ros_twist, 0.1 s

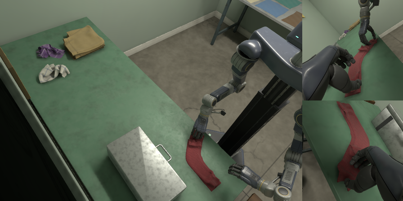R 340 -104 818, 0 0 -100, 78 63 0, 37, tips 15 21 124, 21 73 125, 4 73 125, -13 74 122, -28 75 109. L 375 202 912, 8 -43 -90, -17 88 -44, 45, tips 15 -17 124, 21 -77 125, 4 -77 125, -13 -77 121, -28 -79 109. Base. Camera 1059 201 2041, -39 -45 -80, -83 55 10

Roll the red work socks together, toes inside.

right_twist: {linear: {x: 0.001, y: -0.003, z: -0.017}, angular: {x: 0.00, y: 0.00, z: 0.00}}
right_gripper: {position: 0.037}
right_thumb: {thumb_x: 0.000, thumb_y: 0.000, thumb_z: 0.000}
right_index: {index_x: 0.000, index_y: 0.000, index_z: 0.000}
right_middle: {middle_x: 0.000, middle_y: 0.000, middle_z: 0.000}
right_ring: {ring_x: 0.000, ring_y: 0.000, ring_z: 0.000}
right_little: {little_x: 0.000, little_y: 0.000, little_z: 0.000}
left_twist: {linear: {x: 0.000, y: 0.000, z: 0.000}, angular: {x: 0.00, y: 0.00, z: 0.00}}
left_gripper: {position: 0.045}
left_thumb: {thumb_x: 0.000, thumb_y: 0.000, thumb_z: 0.000}
left_index: {index_x: 0.000, index_y: 0.000, index_z: 0.000}
left_middle: {middle_x: 0.000, middle_y: 0.000, middle_z: 0.000}
left_ring: {ring_x: 0.000, ring_y: 0.000, ring_z: 0.000}
left_little: {little_x: 0.000, little_y: 0.000, little_z: 0.000}
cmd_vel: {linear: {x: 0.000, y: 0.000}, angular: {z: 0.00}}
